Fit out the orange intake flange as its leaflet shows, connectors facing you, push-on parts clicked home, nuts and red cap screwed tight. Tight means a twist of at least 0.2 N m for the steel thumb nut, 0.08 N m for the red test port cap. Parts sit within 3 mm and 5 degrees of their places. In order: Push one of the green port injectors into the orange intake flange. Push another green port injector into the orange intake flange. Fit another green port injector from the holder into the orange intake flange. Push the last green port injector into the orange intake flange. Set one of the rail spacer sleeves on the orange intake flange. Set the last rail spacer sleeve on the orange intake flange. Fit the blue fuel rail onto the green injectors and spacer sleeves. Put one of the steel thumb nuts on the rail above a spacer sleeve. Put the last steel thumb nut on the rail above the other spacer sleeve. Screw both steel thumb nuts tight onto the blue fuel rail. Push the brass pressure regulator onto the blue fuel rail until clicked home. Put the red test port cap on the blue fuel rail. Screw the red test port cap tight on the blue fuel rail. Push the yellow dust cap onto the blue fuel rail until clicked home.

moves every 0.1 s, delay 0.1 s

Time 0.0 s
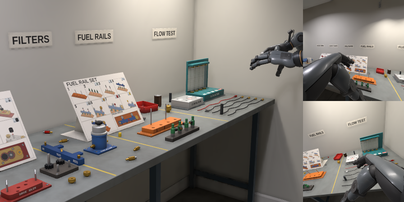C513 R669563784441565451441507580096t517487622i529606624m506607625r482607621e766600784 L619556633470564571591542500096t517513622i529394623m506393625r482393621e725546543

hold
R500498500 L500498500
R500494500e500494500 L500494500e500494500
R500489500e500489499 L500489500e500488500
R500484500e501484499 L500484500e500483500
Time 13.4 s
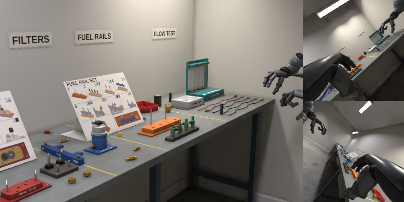C513 R664598741452582469431443455060t517508624i527584625m506585625r487540567e789563761 L645598622464582545551557436060t517492624i527416625m506415625r487460567e759563565

Rt500510500i499488500m500488500 Lt500490500i499512500m500512500 B504500505
Rt500509500i500495500m500495500 Lt500491500i500505500m500505500 B512500514
Rt500502500i500496500m500495500 L498500500t500498500i500504500m500505500 B521500525
R495501500t500502500 L496501499t500498500 B529501535
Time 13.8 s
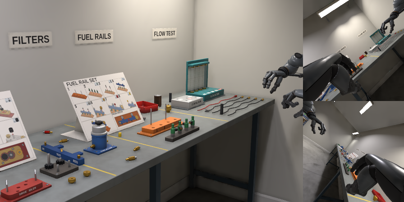C513 R660597740452582468433442454037t517520624i526573625m506574625r487540567e786563762 L644597620463582544553557437037t517480624i526427625m506426625r487460567e758563565

Rt500502499i500497499 Lt500498499i500503499 B537502545
R497501499500500500500t501514497i499493498m500493498r500501498 L498502499t501486497i499507498m500506498r500500498 B544502552
Rt500502500i500499500m500499500r500501500 Lt500499500i500501500m500501500r500499500 B550503557
Rt500508499i500497500m500496499r500500499 Lt499501501i500498501m500499501r500500501 B555503563
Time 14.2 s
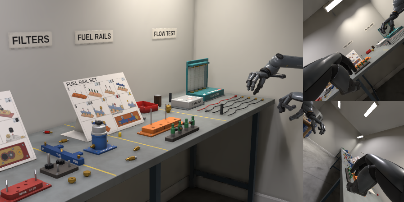C513 R633598726457582461440442445025t518527622i525567624m506568624r487540566e757563766 L634598605457582538561557445025t518473622i525433624m506431624r487460566e756563567

Rt499495501i500504501m500503501r500500501 Lm500497501r500500501 B559504570
R498501498 B564504573
L499501498 B567505577
R499500498 B568505579
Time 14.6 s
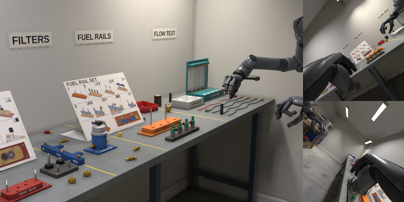C513 R596598698467582453453442433029t517524623i526570625m506570624r487540567e711564764 L623598581450582528571557460032t517477624i526429625m506429625r487460567e751563570

Rm500501500 B568505580
B568505577
B566505575
B564505573
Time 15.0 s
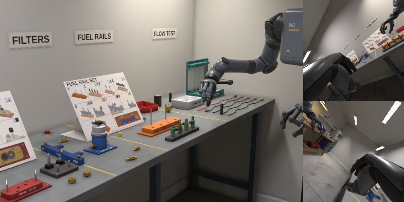C513 R562598658479582446471442424032t517523623i526571625m506571625r487541567e658564750 L617598551445582515579557478032t516478624i526429625m506429625r487460567e744563571

B560505569
B555504562
B549503555
B543503547
